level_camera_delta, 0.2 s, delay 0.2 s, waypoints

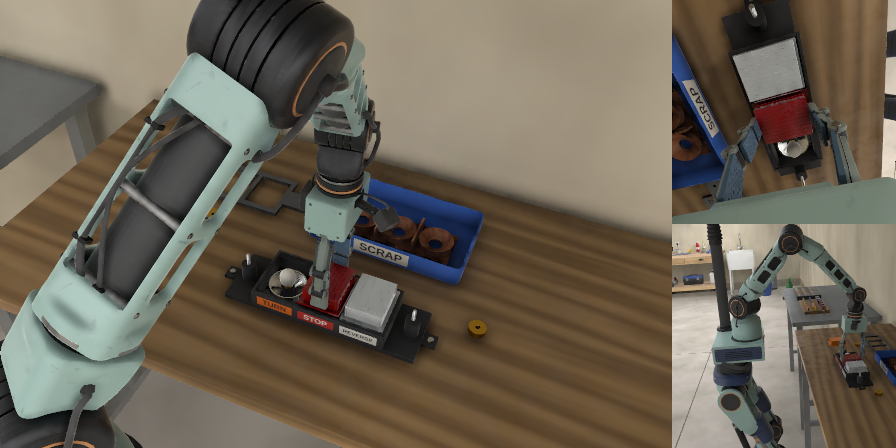R 21 731 660, -3 100 -4, -38 -5 -93, 73. Base. Camera 1660, 3 68 73, 100 -4 0

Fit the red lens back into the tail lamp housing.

R500505500505500497489 B500500500
